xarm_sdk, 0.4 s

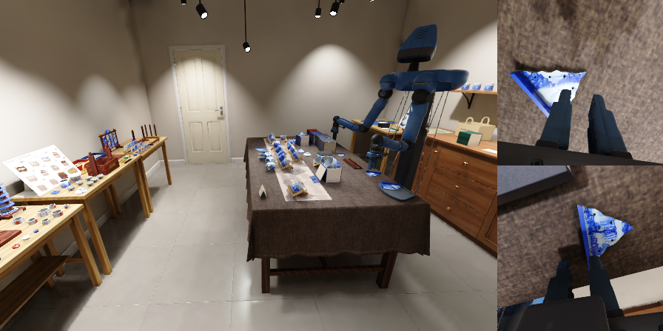R 347 -574 854, -1 1 -100, -12 -99 0, 22. L 400 307 857, 0 0 -100, 98 21 0, 22. Base. Camera 1357 1831 1504, -1 -93 -37, -100 2 -3
right.set_servo_cartesian([346.5, -573.6, 854.3, -179.7, 0.4, -7.2])
right.set_gripper_position(199)
left.set_servo_cartesian([399.6, 306.7, 857.2, -179.8, 0.0, 102.3])
left.set_gripper_position(201)
base.move(0.0, 0.0, 0.0)

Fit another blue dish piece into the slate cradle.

right.set_servo_cartesian([353.5, -585.2, 857.1, -179.8, -0.2, -7.7])
left.set_servo_cartesian([399.0, 307.2, 857.4, -179.8, 0.1, 102.3])
base.move(0.0, 0.1, 0.0)
